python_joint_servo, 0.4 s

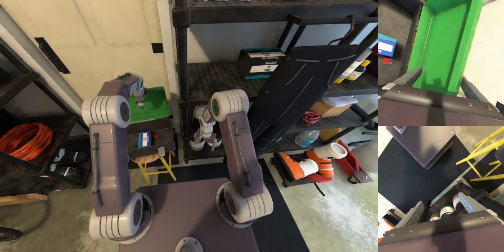R joints -7 46 111 -8 23 45, 420 -155 700, 1 -5 -100, 51 86 -4, 104. L joints -1 42 70 -22 35 -63, 670 229 927, 57 20 -80, 79 13 60, 110. Torso joints 531. Head -6 52. Camera 18 -7 1445, 61 -6 -79, -10 -99 0
right.servo_j([-0.128, 0.808, 1.935, -0.136, 0.397, 0.789])
right.gripper.move(0.104)
left.servo_j([-0.025, 0.724, 1.224, -0.386, 0.613, -1.100])
left.gripper.move(0.110)
torso.move(0.531)
head.move(-0.105, 0.907)

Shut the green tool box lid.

right.servo_j([-0.128, 0.807, 1.935, -0.136, 0.396, 0.790])
left.servo_j([-0.069, 0.588, 1.413, -0.526, 0.608, -0.934])
